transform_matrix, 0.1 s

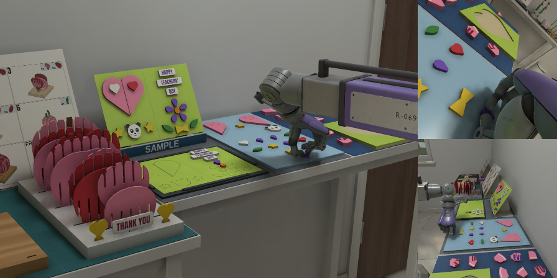R 586 -195 0, 0 0 -100, -34 -94 0, 0, tips 18 35 104, 19 59 104, 7 34 83, -8 30 74, -18 31 66. Base. Camera -221 1232 601, 58 -75 -33, -78 -62 2
matrix: 0.941 -0.339 0.003 0.586 -0.339 -0.941 0.000 -0.195 0.003 -0.001 -1.000 0.000; gripper: 0.000; thumb: 0.018 0.035 0.104; index: 0.019 0.059 0.104; middle: 0.007 0.034 0.083; ring: -0.008 0.030 0.074; little: -0.018 0.031 0.066
base: 0.000 0.000 0.000

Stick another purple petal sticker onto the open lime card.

matrix: 0.941 -0.339 0.003 0.586 -0.339 -0.941 0.001 -0.195 0.003 -0.002 -1.000 -0.001; thumb: 0.018 0.041 0.101; index: 0.020 0.052 0.101; middle: 0.007 0.032 0.079; ring: -0.008 0.030 0.071; little: -0.017 0.032 0.063
